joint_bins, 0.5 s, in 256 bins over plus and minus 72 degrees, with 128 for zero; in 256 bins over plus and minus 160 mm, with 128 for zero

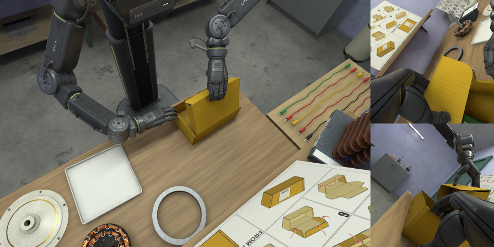R joints 0 40 -15 100 111 -65 -84, 394 -148 63, 9 59 -80, 10 79 60, 64, tips 13 2 104, 17 78 105, 3 80 105, -10 77 103, -23 78 91. L joints 110 27 -123 123 37 -47 85, 468 -8 197, 17 -4 -98, -77 62 -16, 44, tips 19 -14 105, 16 -73 106, 3 -67 105, -10 -72 102, -23 -73 92. Torso joints 753. Base. Camera 736 -383 778, -34 34 -88, 62 78 6

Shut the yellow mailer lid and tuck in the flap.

128 128 128 128 128 128 128 154 128 128 128 128 128 128 129 125 127 128 128 128 128 128 128 102 124 119 142 66 82 139 85 126 145 133 128 121 130 128 127 129 128 134 128 128 133 128 128 128 128 128
